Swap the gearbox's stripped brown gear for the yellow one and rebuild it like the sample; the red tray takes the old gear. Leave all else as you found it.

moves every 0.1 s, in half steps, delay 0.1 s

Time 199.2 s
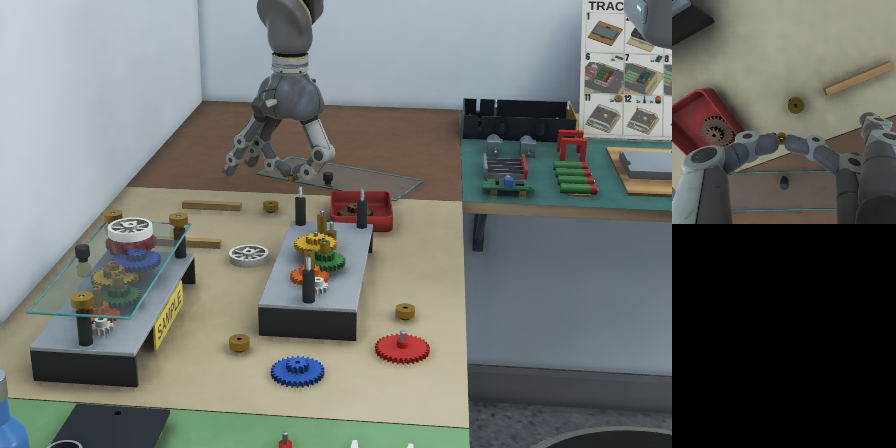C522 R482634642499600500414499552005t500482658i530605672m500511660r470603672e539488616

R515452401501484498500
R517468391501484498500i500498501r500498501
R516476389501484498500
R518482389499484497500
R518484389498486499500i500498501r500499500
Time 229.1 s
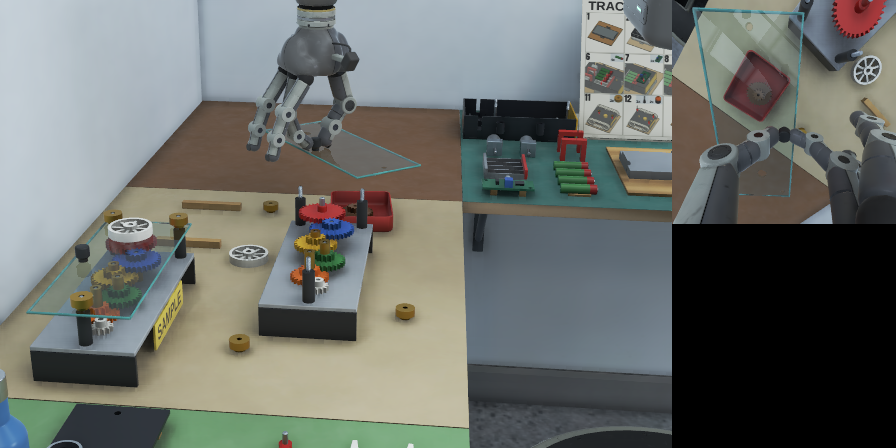C522 R492615629499600500415500448010t500482675i530594676m500516677r470595676e550466620

R488486389500528500500
R488484389498528499500
R488484389498528499500
R487486391500528500500
R488486389500528500500
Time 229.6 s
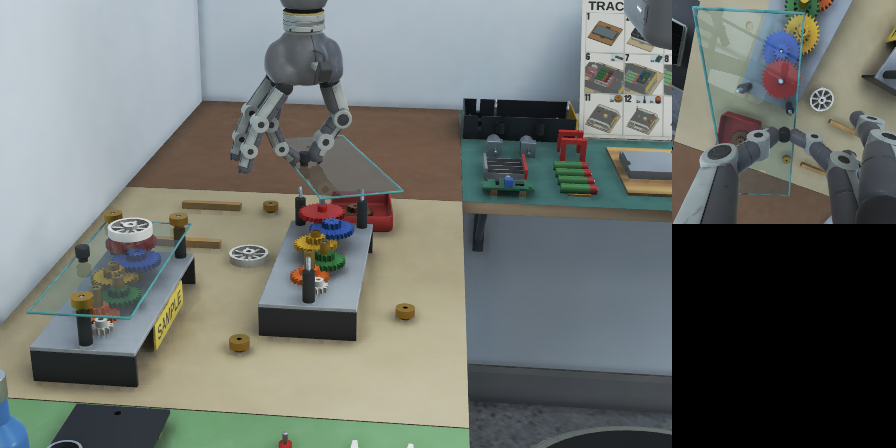C522 R488611595500600500403500476010t500482675i530594676m500516677r470595676e550464594

R490488390500526500500
R488498393500526500500
R491512405500528500500
R494528436500526500500
R496538471500520500500
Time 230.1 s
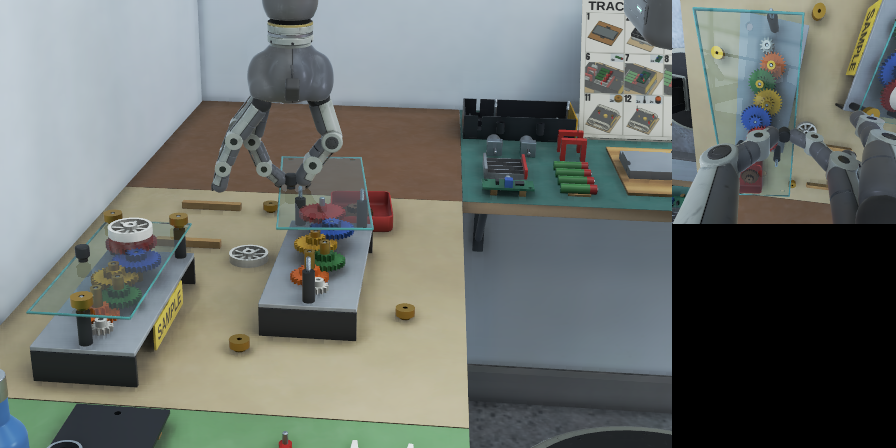C522 R485611567500600500400500503010t500482675i530594676m500516677r470595676e550470575

R498526493498510499500
hold
R502498501
R503498499500500500500
R500500500
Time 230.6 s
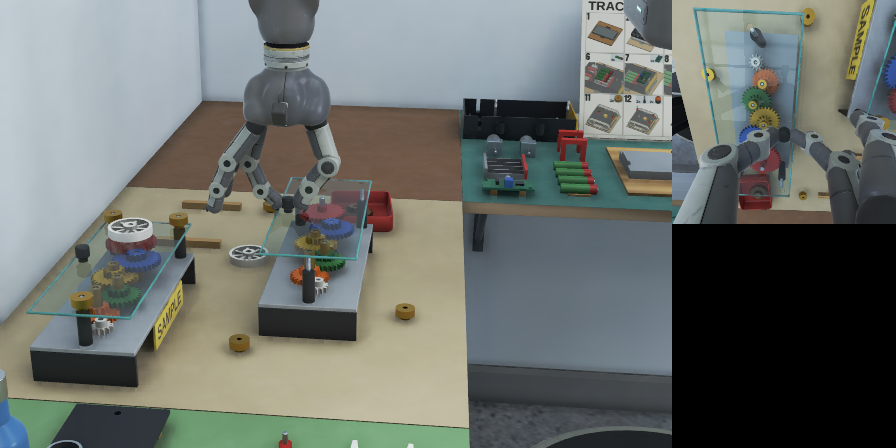C522 R485616565500600500400500510010t500482675i530594676m500516677r470595676e549472574

hold
R501500503500502500500
R502504501
R500508500
R500510500
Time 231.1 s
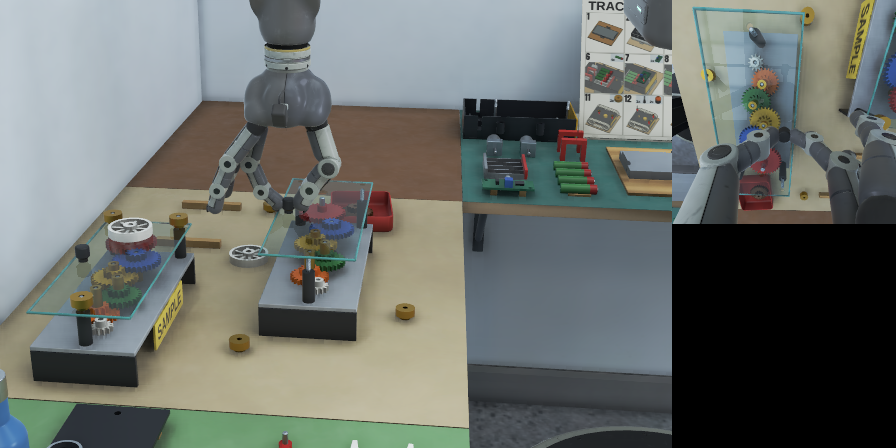C522 R485617565500600500401500511010t500482675i530594676m500516677r470595676e549473574

R500508500
R500508500
R500510500
R500510500
R500510500
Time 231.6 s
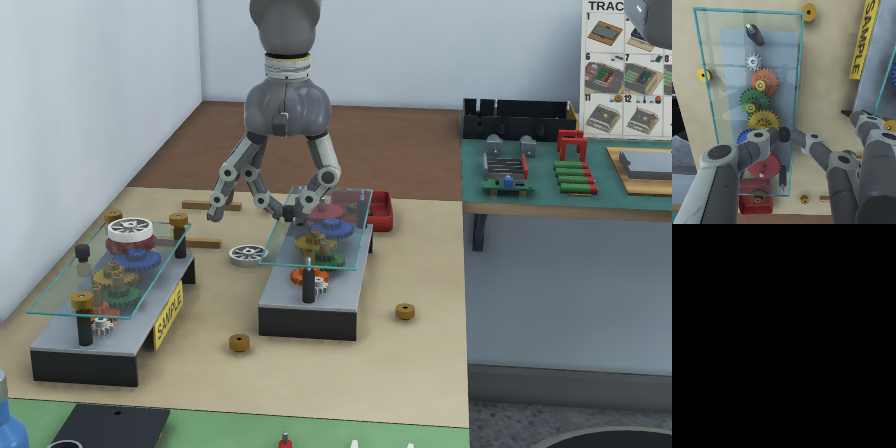C522 R485620565500600500401500511010t500482675i530594676m500516677r470595676e548475574

R500510500
R500506500
hold
hold
Rt500523489m500465481
Rt500510496m500484494
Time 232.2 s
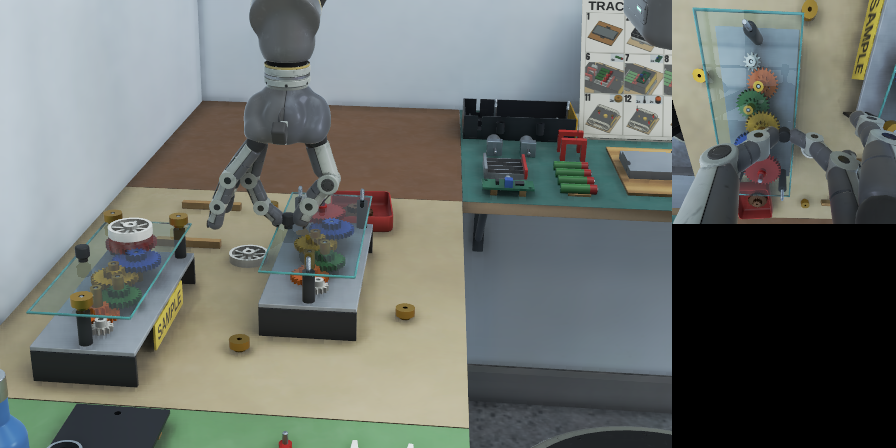C522 R485622565500600500401500511010t500482675i530594676m500516677r470595676e547476574

R500496500t500499500m500500501
Rt500498500m500502500
R502496501t500497500m500503500
R500494500t500497499m500503499
R500482500t500492500i500513494m500508500r500512494
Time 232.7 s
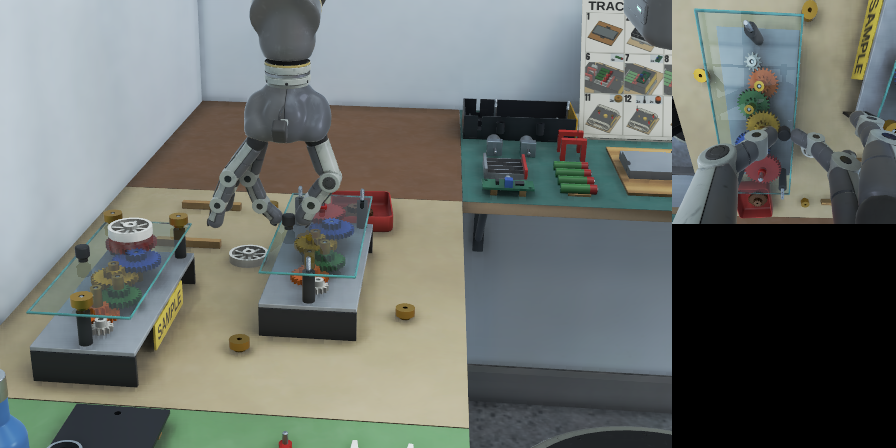C522 R485621565500600500401500511017t500479676i530594676m500519678r470595676e547476574

R499470497500494500500i500517491r500520489
R496464482500462500500i500517490r500520488
R489466462500428500500i500516489r500517488
R478480432500410500500i500514489r500512491
R472496409500404500500i500511491r500508493
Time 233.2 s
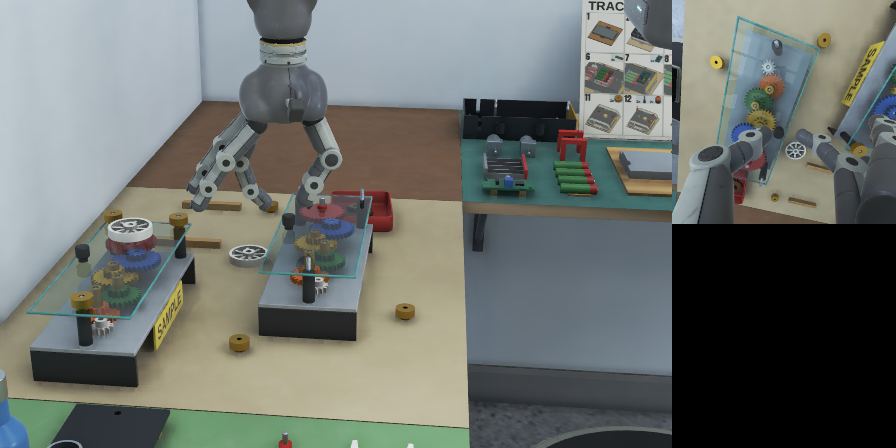C522 R483613559499600500403499474031t500472676i530616664m500526678r470618663e549472575

R471504395502402501500r500504496
R467502394500402500500i500503497r500501499
R469502395500402500500r500505496
R469508401500404500500r500505496
R477538423499418502500i500501500
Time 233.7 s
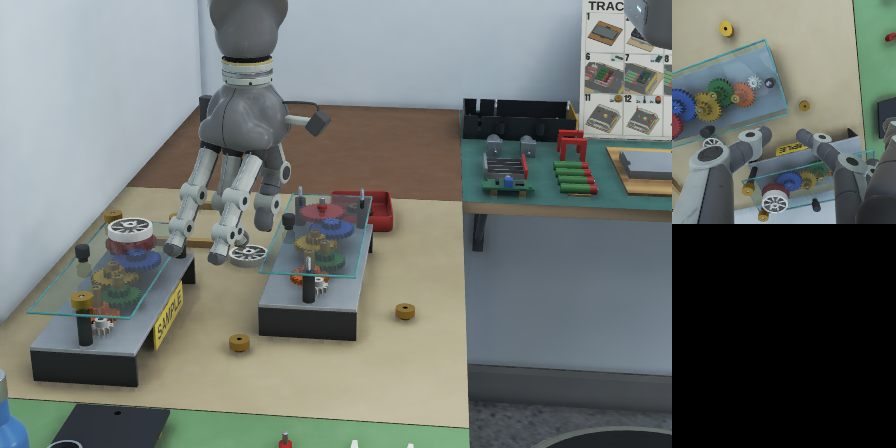C522 R475614530500600500465500406032t500472676i530624657m500527678r470623658e544485570

R485570449499438502500
R491592478499466502500
R498596495497490501500
R501580503
R499556502
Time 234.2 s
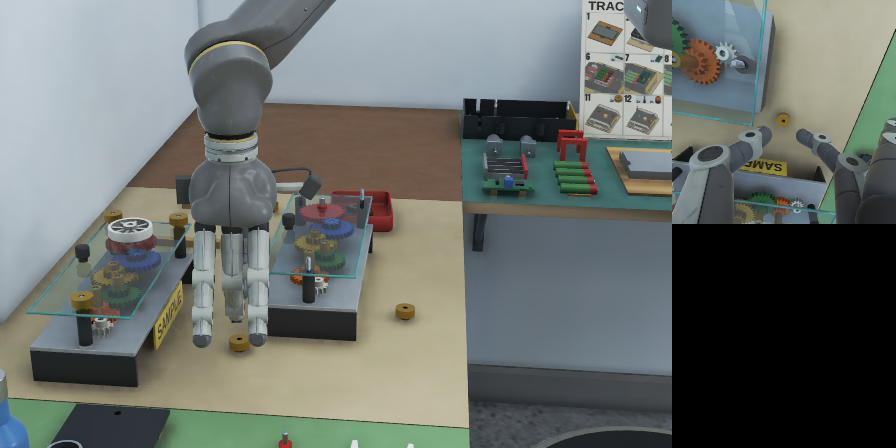C522 R472634520501600500504500400032t500472676i530625657m500527678r470623658e540508564

R499530502499500502500
hold
hold
hold
R502512501
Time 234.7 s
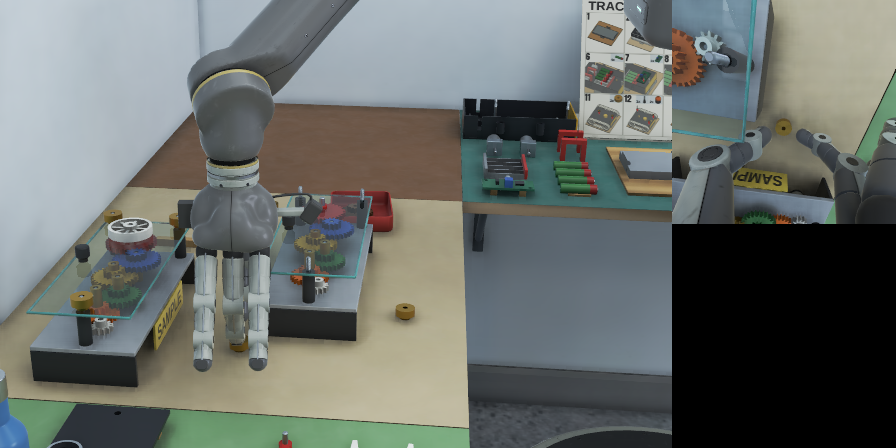C522 R471640521500600500504500400032t500472676i530625657m500527678r470623658e540514564

R502522501
R502524501
R500518500
R500510500
hold
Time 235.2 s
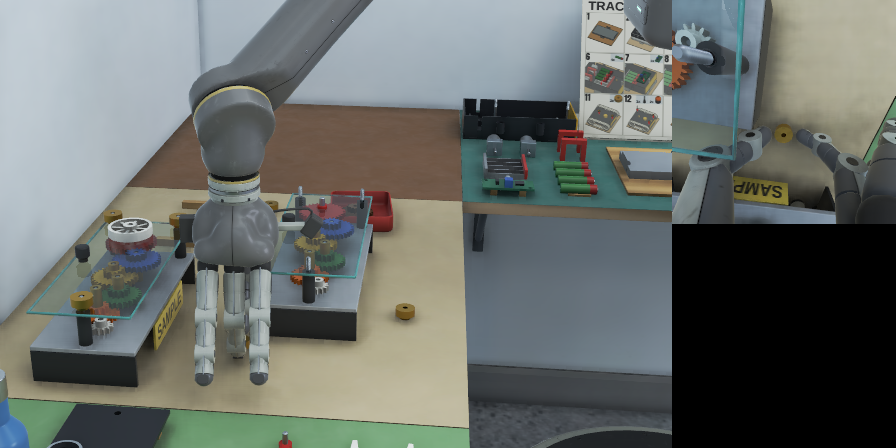C522 R472645521500600500503500400032t500472676i530625657m500527678r470623658e540518563

hold
R500500500
Rt500504500m500496500
Rt500505500m500495500
R500502500m500495500
Rt500505500m500495500
Rt500499500m500495500
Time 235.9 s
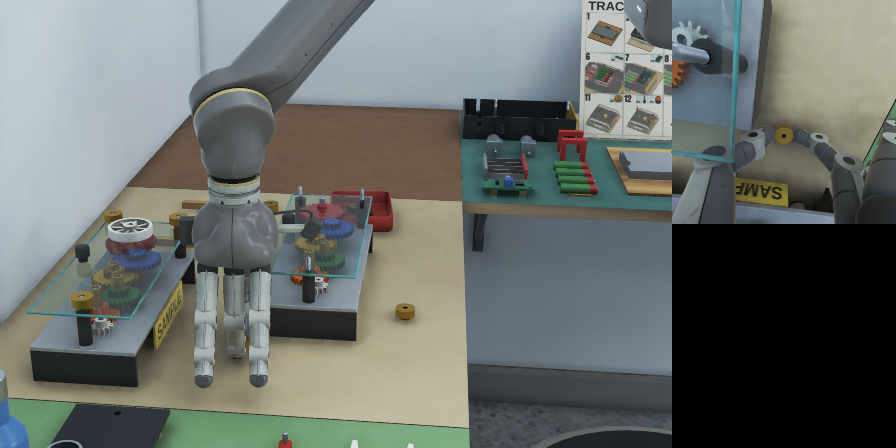C522 R472645521500600500503500400023t500476676i530625657m500522678r470623658e540519563

Rt500502499m500496498r500501499
Rt500505498i500497503m500492497r500498501
Rt500509497i500492507m500489495r500494505
Ri500491508m500490496r500491507
R500494500i500491507r500493506
R500488500i500491507m500490497r500495504
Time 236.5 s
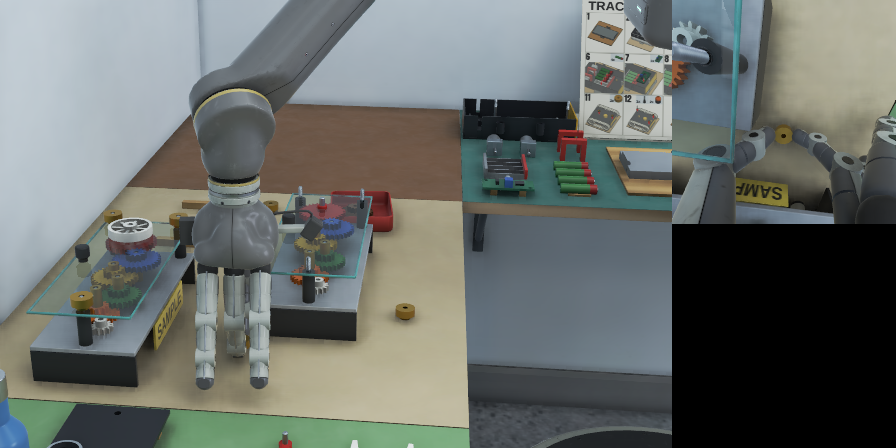C522 R472645521500600500503500400021t500476675i530617663m500521677r470613667e540519563

R500482500i500492505r500497502
R502482501i500493505
R500488500
Ri500494503m500489496r500498501
Ri500498501r500497502
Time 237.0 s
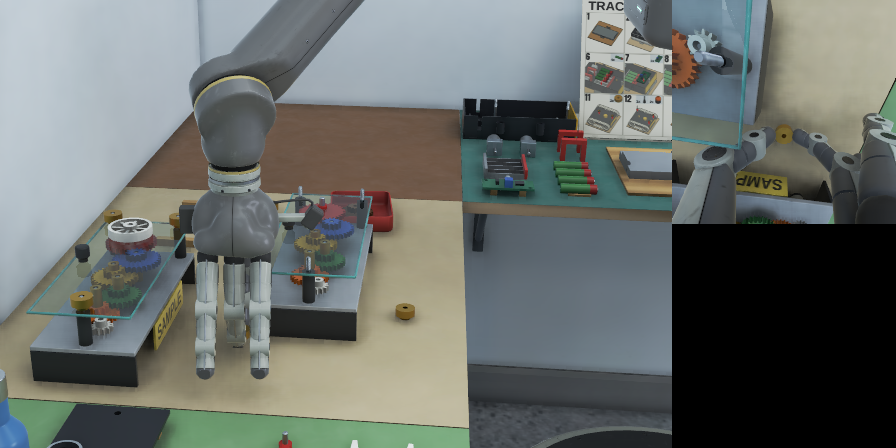C522 R472642521500600500503500400021t500477675i530606671m500521678r470608670e540515564

hold
R499494502i500496502r500497502
R499466502500494500500i500496502r500499501
R502434501500482500500
R509408503500458500500i500497502
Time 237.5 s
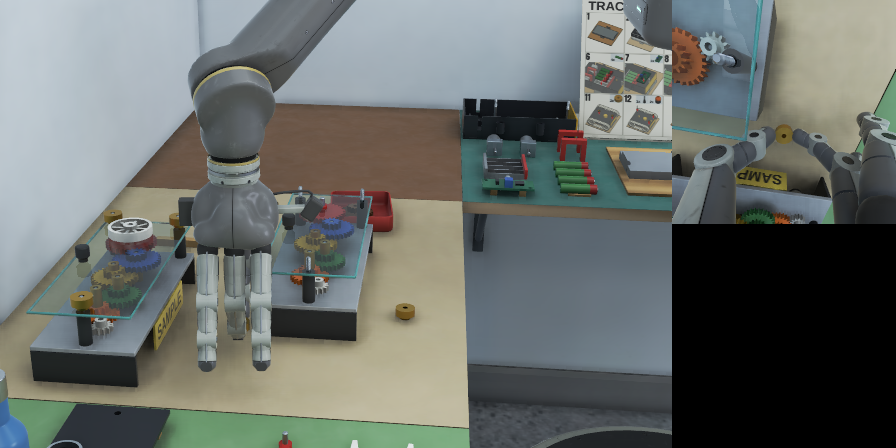C522 R472637521500600500507500400021t500477675i530602673m500521678r470606672e540513564

R523400513500438500500i500496502r500502499
R542404524500430500500
R562420534501428498500i500499500
R577452539501428498500i500499500
R580486543503430499500
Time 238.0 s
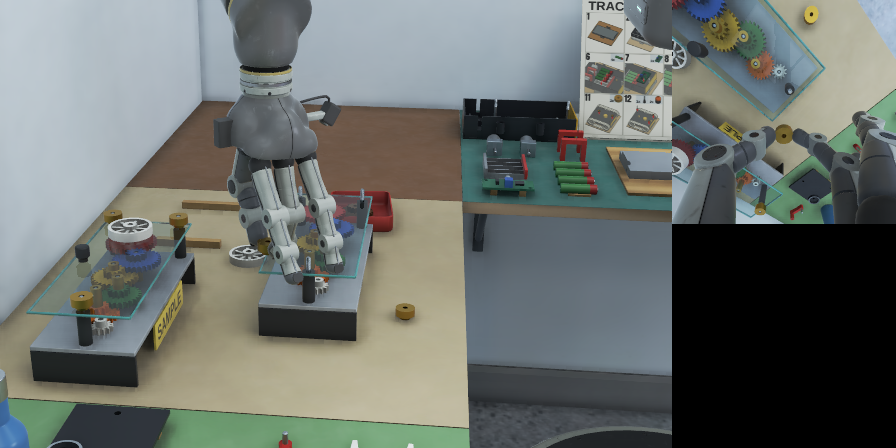C522 R485613528499600499568500427021t500477675i530598675m500521678r470607671e544480576

R555518529503436499500i500497501
R525536514501448498500
R507530505501470496500
R502510501
hold
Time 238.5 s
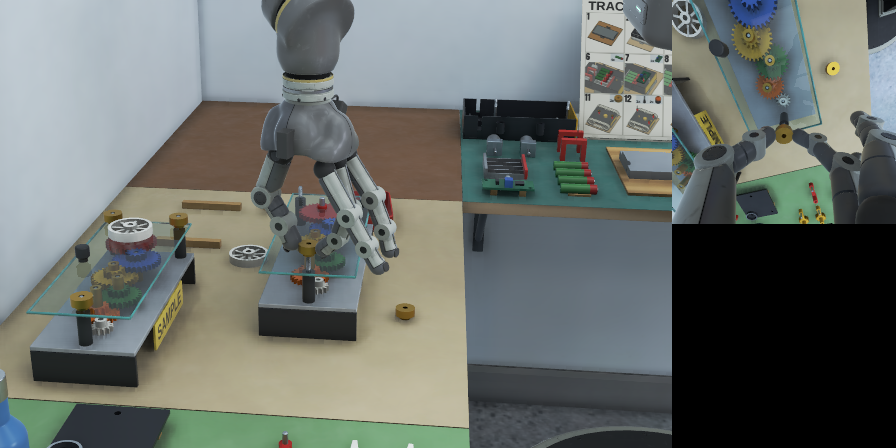C522 R493618532500600500591500458021t500477675i530595676m500521678r470606671e543479581

hold
hold
R500502500
R502504501
R500506500
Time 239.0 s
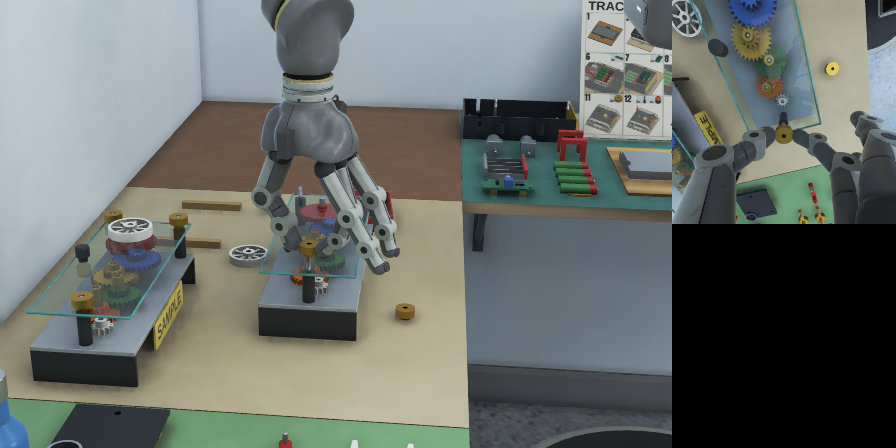C522 R493618532500600500591500458021t500477675i530595676m500521678r470606671e543479580

R500510500
R500510500
R500510500
R500510500
R502508501
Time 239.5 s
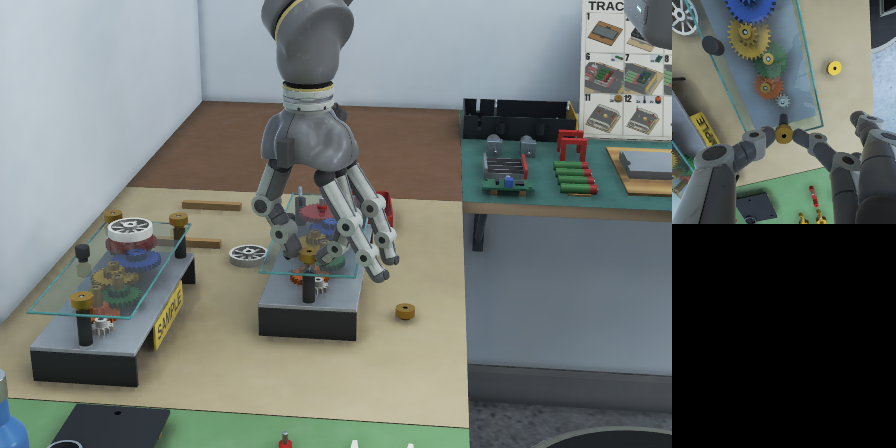C522 R493621532500600500591500458021t500477675i530595676m500521678r470606671e543482580

hold
R502500501
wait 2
R502500501499516502500
R502500501499544502500
R502500501500572500500
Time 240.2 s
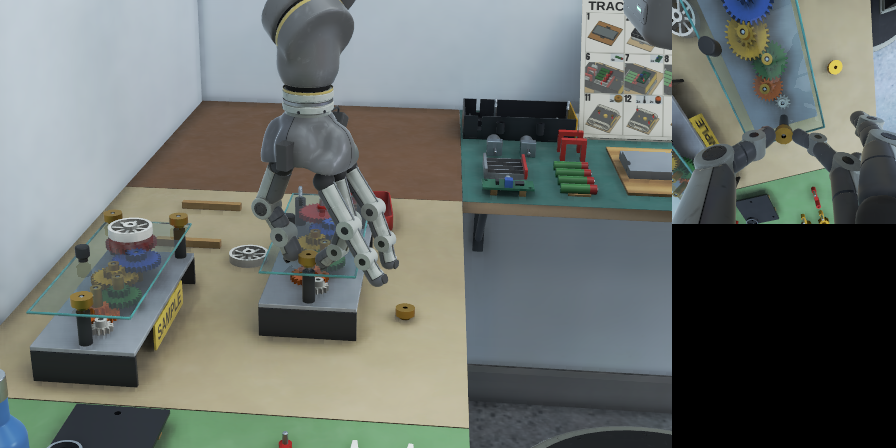C522 R493622532500600500588500453021t500477675i530595676m500521677r470606671e543482579

R500500500498594499500
R499498497500608500500e517490461
R501500498500614500500
R501500498500614500500
R500498500500612500500
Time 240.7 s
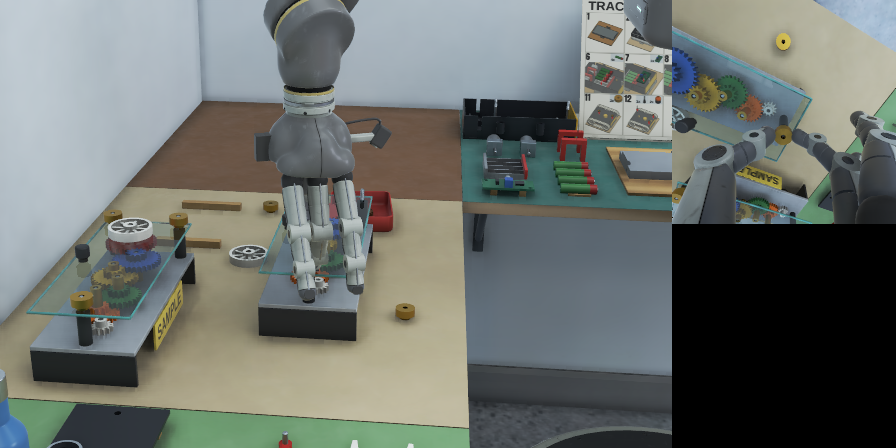C522 R493622532500600500507500400020t500476675i530595676m500520677r470606671e547479569

R500500500500612500500
R500500500500614500500
R500500500500614500500
R500500500500614500500
R502500501500614500500
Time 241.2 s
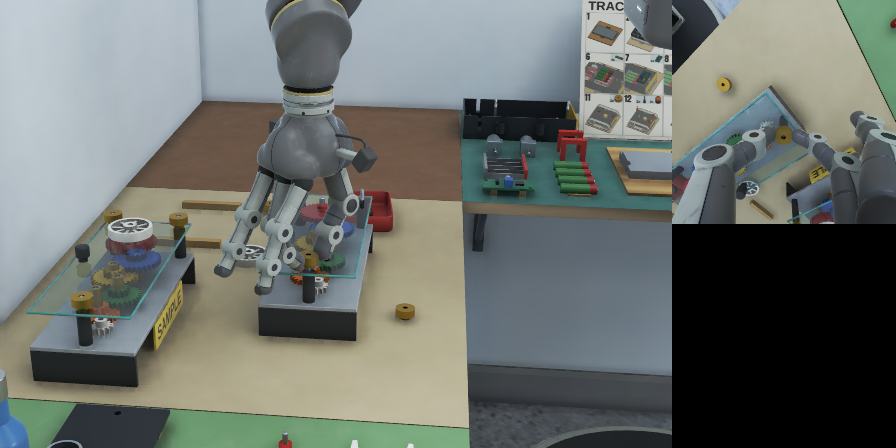C522 R493622532500600500421500439020t500477675i530595676m500520677r470606671e551478561

R501500503500614500500
R501500503500614500500e523508455
R502500501500612500500
R502500501500612500500
R502500501500614500500
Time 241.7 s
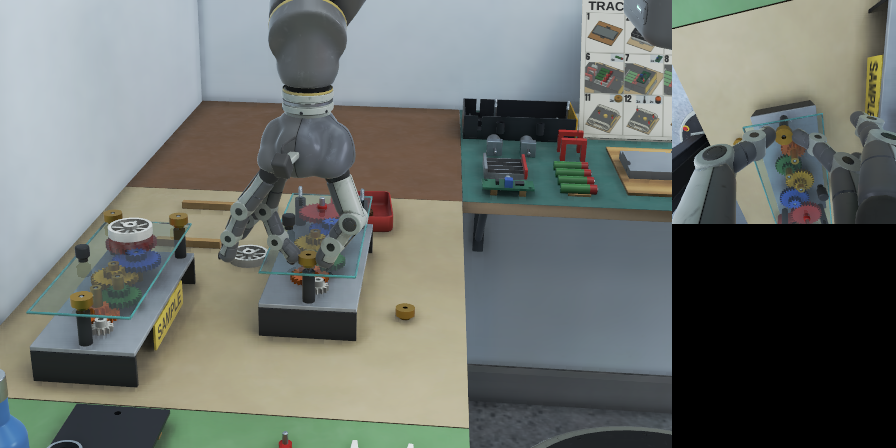C522 R493622532500600500410500543020t500477675i530595676m500521677r470606671e557480550

R502500501500614500500
R502500501500614500500
R504500501500612500500
R502500501500612500500
R503500499500614500500
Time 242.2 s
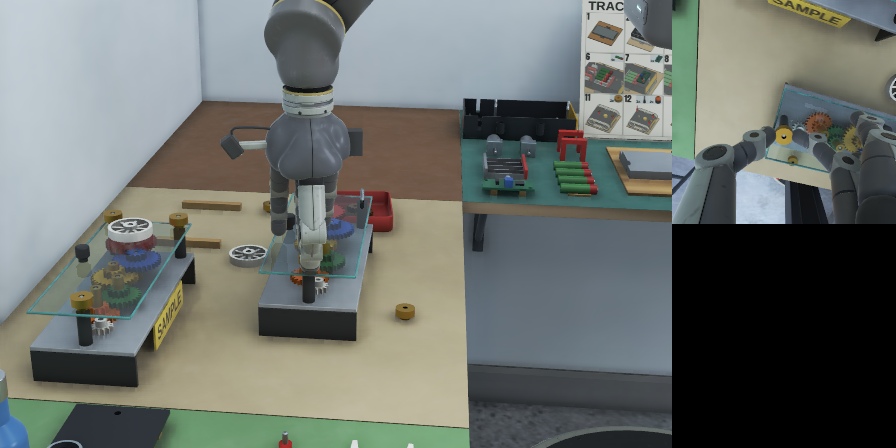C522 R493622532500600500509500600020t500477675i530595676m500520677r470606671e565486537

R503500499500614500500
R503500499500588500500
R502500501500540500500
hold
hold
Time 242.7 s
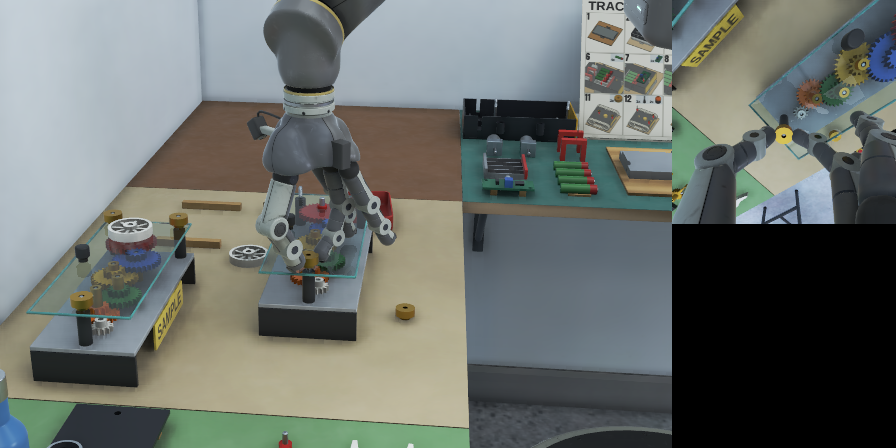C522 R493622532500600500573500568020t500477675i530595676m500520677r470606671e569490531

R502500501502494501500t500505498m500493498
R502500501500484500500t500502499m500498499r500501500
R502500501500444500500t500499500m500501500
R500500500500402500500t500498500m500502500
R500500500500386500500m500502500r500501500e477478532
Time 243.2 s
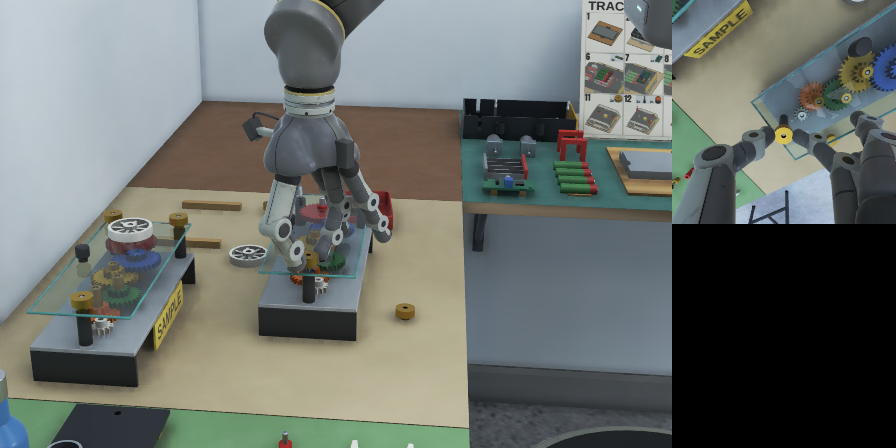C522 R493622532500600500559500581022t500476675i530595676m500521677r470606671e568489532

R497498501500384500500
R500500500500386500500
R497498501500386500500r500499501
R499498502500386500500
R500498500500386500500
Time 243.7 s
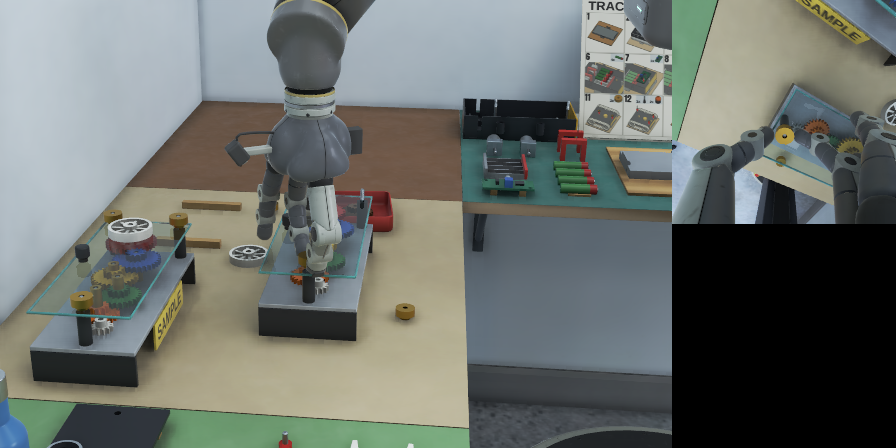C522 R493622532500600500455500589026t500474675i530595676m500523677r470607671e562483542

R500500500500386500500
R500500500500386500500i500505497r500503498
R500500500501386498500
R500500500501386498500t500499500i500512494m500501500r500507495
R500498500500386500500
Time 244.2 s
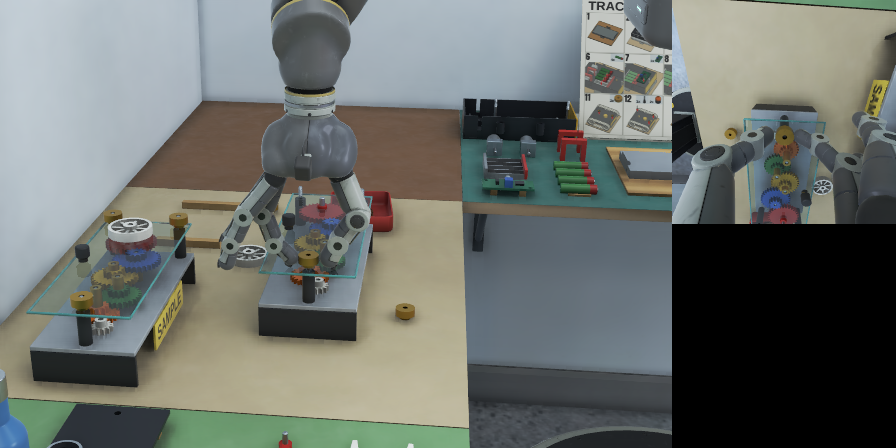C522 R493622532500600500401500488026t500474675i530599674m500523677r470609670e554479556

R500498500500386500500i500512493r500507495
R502500501500388500500i500514491r500510492
R502502501501388498500t500499500i500514490
R500500500501386498500i500511491r500509492
R500498500500386500500i500506495m500501501r500509492
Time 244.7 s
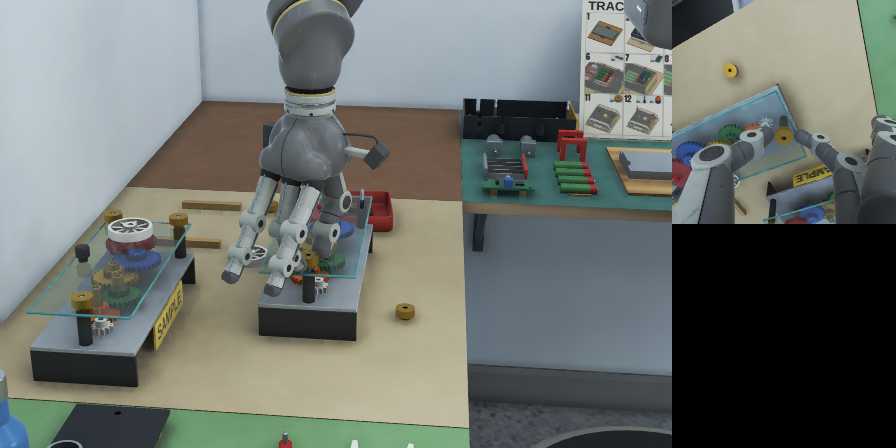C522 R493622532500600500456500410027t500474675i530618663m500524677r470616664e549479565

R499500502500386500500r500509492
R502500501500388500500i500503497r500507494
R500500500500388500500i500503497r500503497
R502500501500396500500i500503497r500504497
R499500502500434500500r500502498
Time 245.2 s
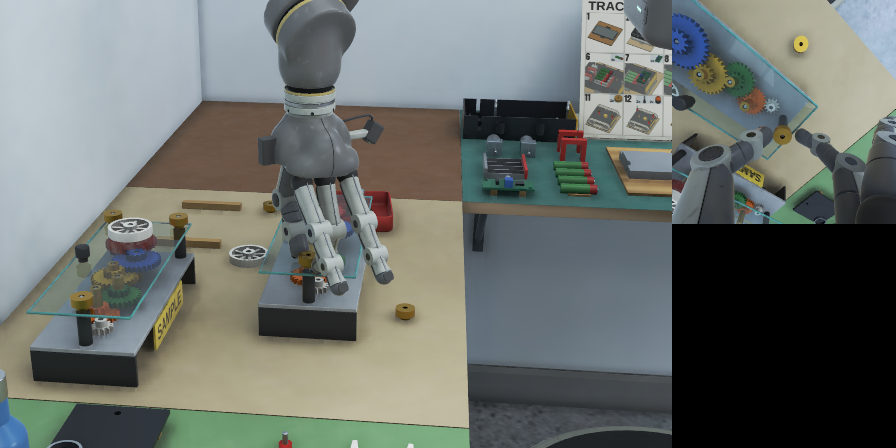C522 R493622532500600500568500427029t500473676i530620661m500525678r470623659e543481578

R499500502500478500500
R501500498500498500500i500505496
hold
Rt500503501i500502498m500496500
R499500502500502500500t500504501m500494500r500502498
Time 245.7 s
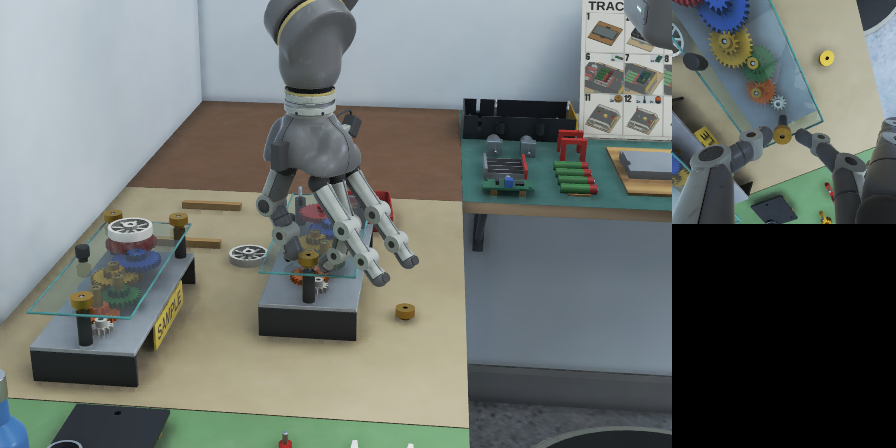C522 R493622532500600500581500441029t500473676i530624657m500525678r470623659e543481578

R499500502500506500500t500504500
R500500500500518500500t500500499m500494500e504496489
R501500498500536500500t500502499m500497499
R499500497500566500500t500505498i500498502m500493497r500501499
R497500501500594500500t500509498i500493506m500490496r500497502
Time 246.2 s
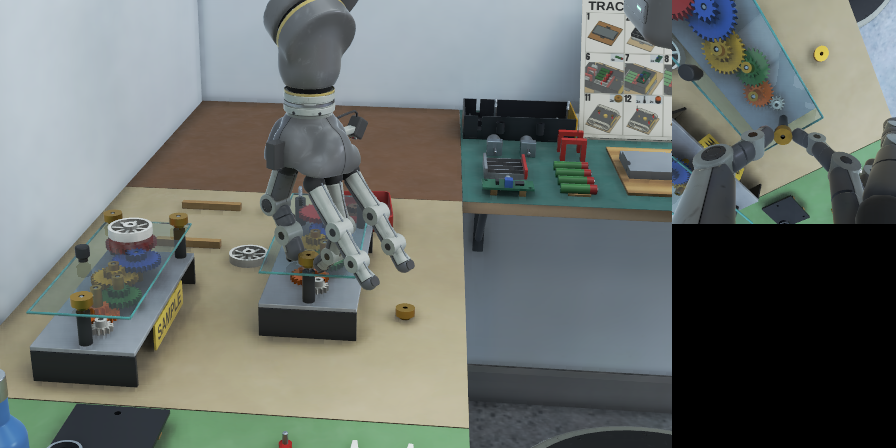C522 R493622532500600500566500425022t500474676i530624657m500520679r470622660e544481575

R499498502500608500500t500510497m500489495r500493506
R500498500500612500500i500492506r500492506
R500498500500610500500i500492506m500488496r500494504
R500498500500610500500i500492506r500495503
R500498500500610500500i500492505r500493504
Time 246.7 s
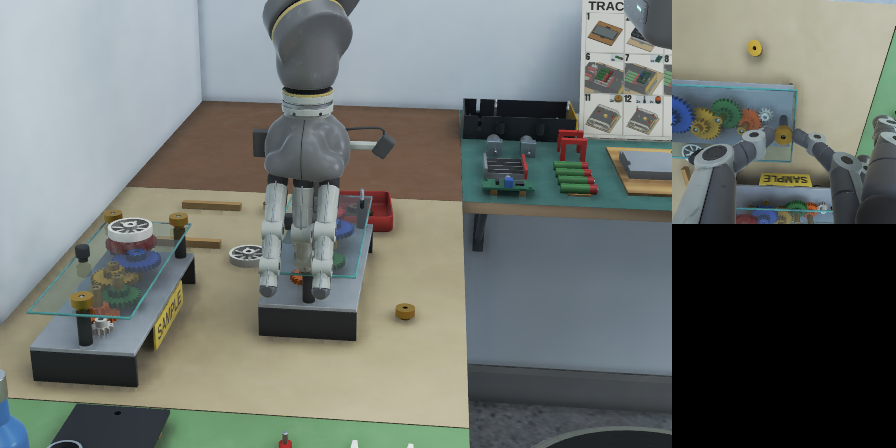C522 R493622532500600500479500402020t500476676i530615665m500520678r470612667e548479568

R500498500500612500500i500492505r500492505
R500498500499612502500i500492505r500492505
R500498500499610502500i500492505r500493504e525500456
R502498501500608500500
R502500501500610500500
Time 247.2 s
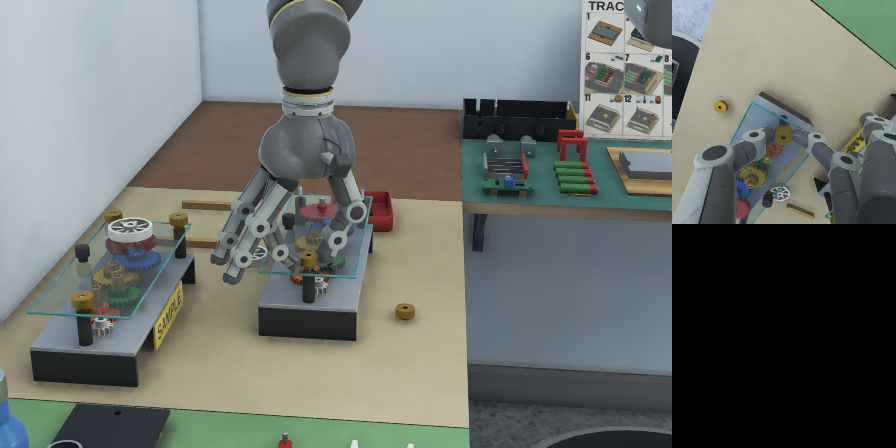C522 R493622532500600500402500482020t500476676i530602673m500520678r470601674e554479555

R500500500500610500500r500497501
R500498500500610500500
R502498501500610500500
R502500501500610500500r500497501
R503500499500610500500
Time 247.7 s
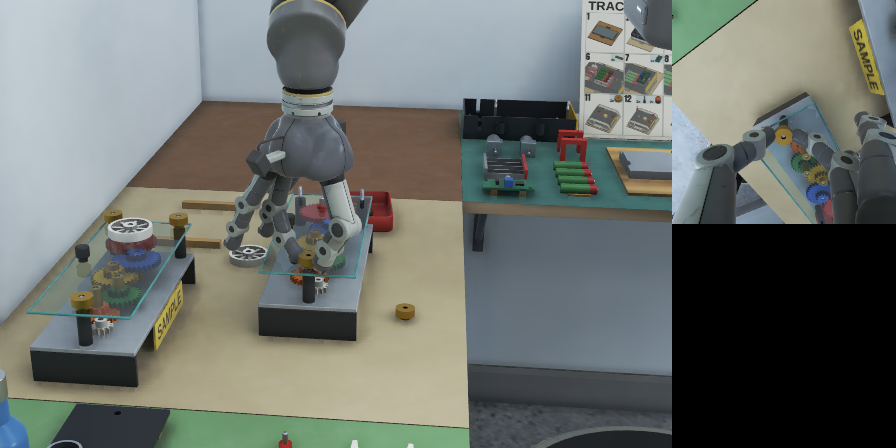C522 R493622532500600500437500578020t500477676i530600675m500520678r470597675e560482544

R501498498500610500500
R503498499500610500500
R503500499500610500500
R501500498500610500500
R501498498500604500500
